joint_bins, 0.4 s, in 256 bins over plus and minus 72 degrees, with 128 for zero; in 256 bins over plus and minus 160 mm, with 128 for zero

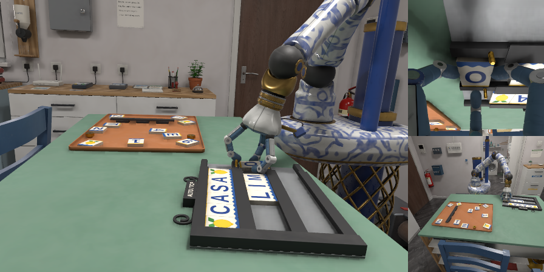R joints -85 45 -42 99 23 38 -14, 400 385 14, 27 -5 -96, 60 79 13, 44, tips 0 -33 134, 28 16 133, -21 12 131. Torso joints 545. Base. Camera 593 1081 259, -12 -96 -24, -99 12 4

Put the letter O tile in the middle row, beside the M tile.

129 127 129 129 129 126 127 80 128 124 130 132 133 131 128 128 128 128 128 128 128
